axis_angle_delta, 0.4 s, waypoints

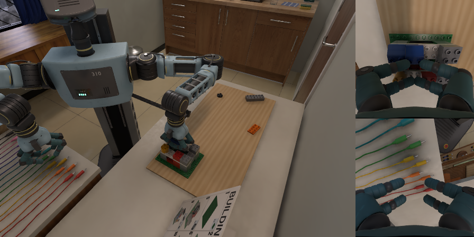R 385 -132 886, 0 0 -100, -50 86 0, 32, tips 19 -24 109, 19 24 109, -19 24 109, -19 -24 109. L 363 321 834, 0 1 -100, 67 74 1, 14, tips 19 15 109, 19 -15 108, -19 -7 108, -19 6 108. Base. Camera 845 266 1451, -71 9 -69, 14 99 -2

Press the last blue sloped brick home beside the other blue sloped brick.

right position: 0.0 0.0 0.0; gripper: 3.2; thumb: 0.0 0.0 0.0; index: 0.0 0.0 0.0; middle: 0.0 0.0 0.0; ring: 0.0 0.0 0.0
left position: -0.2 0.0 -0.5; rotation: -0.99 -0.15 -0.03 0.7; gripper: 0.0; thumb: 0.0 -0.2 -0.1; index: 0.0 0.3 -0.1; middle: 0.0 0.2 -0.1; ring: 0.0 -0.2 -0.1
base: 0.0 0.0 0.0
